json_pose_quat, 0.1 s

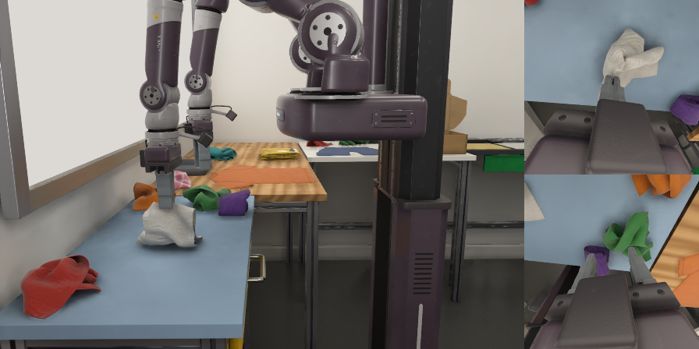R 355 -212 933, -1 -1 -100, 33 -94 0, 57. L 389 92 902, -1 0 -100, -8 -100 0, 2. Base. Camera 183 993 1136, 0 -98 -19, -100 0 -1
{"right": {"position": [0.355, -0.212, 0.933], "rotation": [0.003, 0.986, 0.169, -0.007], "gripper": 0.057}, "left": {"position": [0.389, 0.092, 0.902], "rotation": [0.002, 0.999, -0.042, -0.004], "gripper": 0.002}, "base": [0.000, 0.000, 0.000]}

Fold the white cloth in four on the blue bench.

{"right": {"position": [0.359, -0.189, 0.930], "rotation": [-0.002, 0.974, 0.224, -0.007], "gripper": 0.051}, "left": {"position": [0.390, 0.114, 0.882], "rotation": [-0.003, 0.998, -0.055, 0.000], "gripper": 0.003}}
